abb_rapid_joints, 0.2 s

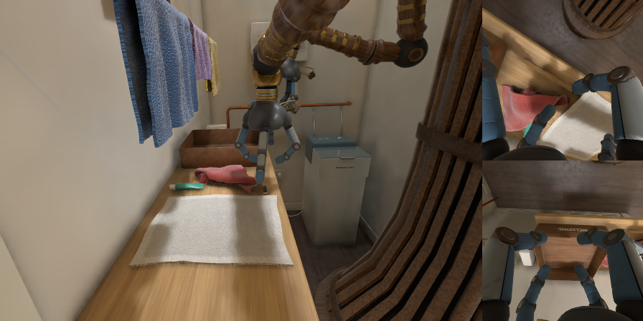R joints -26 -26 33 132 14 -92 -48, 428 -341 1053, 29 0 -96, 64 74 19, 79, tips 0 -51 179, 48 0 179, 0 48 178, -48 0 179. L joints 27 50 -113 95 46 -76 71, 479 -29 936, 0 0 -100, -98 19 0, 47, tips 0 34 164, 146 0 157, 0 -33 163, -143 0 160. Torso joints 669. Base. Camera 534 632 1202, 3 -93 -36, -100 -2 -3
T_ROB_R: MoveAbsJ [-25.8,-26.3,32.8,131.9,14.5,-91.9,-47.6], vmax, fine, tool0;
T_ROB_R: g_MoveTo 79.3;
T_ROB_R: Set_thumb [0.0,-50.6,178.6];
T_ROB_R: Set_index [47.9,0.0,178.6];
T_ROB_R: Set_middle [0.0,48.3,178.5];
T_ROB_R: Set_ring [-47.9,0.0,178.6];
T_ROB_L: MoveAbsJ [27.1,50.1,-113.1,95.4,46.3,-76.1,71.5], vmax, fine, tool0;
T_ROB_L: g_MoveTo 47.4;
T_ROB_L: Set_thumb [0.0,34.4,163.8];
T_ROB_L: Set_index [146.3,0.0,157.4];
T_ROB_L: Set_middle [0.0,-32.6,162.9];
T_ROB_L: Set_ring [-143.3,0.0,160.0];
Set_torso [668.5];
Set_base [0.0,0.0,0.0];

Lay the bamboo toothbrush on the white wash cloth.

T_ROB_R: MoveAbsJ [-25.9,-25.4,32.0,131.2,13.6,-91.4,-46.1], vmax, fine, tool0;
T_ROB_R: g_MoveTo 69.2;
T_ROB_R: Set_thumb [0.0,-44.6,177.9];
T_ROB_R: Set_index [42.1,0.0,177.1];
T_ROB_R: Set_middle [0.0,42.3,177.0];
T_ROB_R: Set_ring [-42.1,0.0,177.1];
T_ROB_L: MoveAbsJ [26.6,50.0,-113.5,94.0,46.4,-74.9,69.3], vmax, fine, tool0;
T_ROB_L: g_MoveTo 40.0;
T_ROB_L: Set_thumb [0.0,30.3,162.9];
T_ROB_L: Set_index [145.9,0.0,156.9];
T_ROB_L: Set_middle [0.0,-27.6,163.0];
T_ROB_L: Set_ring [-145.8,0.0,157.3];
Set_base [-0.1,-0.3,0.0];
